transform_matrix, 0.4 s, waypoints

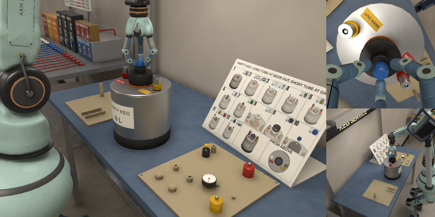R 355 50 283, 0 0 -100, -42 91 0, 35, tips 0 -25 146, 22 13 147, -22 13 146. Base. Camera -136 -755 556, 53 73 -43, 81 -59 1
matrix: -0.910 -0.415 -0.001 0.355 -0.415 0.910 0.004 0.050 -0.001 0.004 -1.000 0.283; gripper: 0.035; thumb: 0.000 -0.025 0.146; index: 0.022 0.013 0.147; middle: -0.022 0.013 0.146
base: 0.000 0.000 0.000

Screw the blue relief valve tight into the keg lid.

matrix: -0.901 -0.433 -0.002 0.354 -0.433 0.901 0.004 0.050 0.000 0.005 -1.000 0.283; gripper: 0.027; thumb: 0.000 -0.021 0.146; index: 0.019 0.011 0.147; middle: -0.020 0.012 0.146
